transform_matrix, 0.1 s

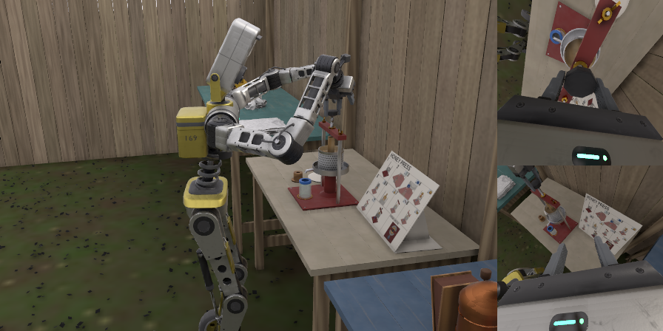R 477 -188 584, 38 65 -66, 87 -50 0, 52. L 531 331 412, 0 0 -100, 93 38 0, 55. Base. Camera 152 -1862 946, 0 94 -33, 100 -1 -3
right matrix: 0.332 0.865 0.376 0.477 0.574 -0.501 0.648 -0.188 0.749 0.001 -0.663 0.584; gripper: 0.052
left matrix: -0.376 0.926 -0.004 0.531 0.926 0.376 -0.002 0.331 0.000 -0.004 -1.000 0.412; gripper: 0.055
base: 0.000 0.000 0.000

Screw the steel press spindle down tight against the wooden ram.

left matrix: 0.059 0.998 0.004 0.532 0.998 -0.059 0.004 0.332 0.004 0.004 -1.000 0.412; gripper: 0.045
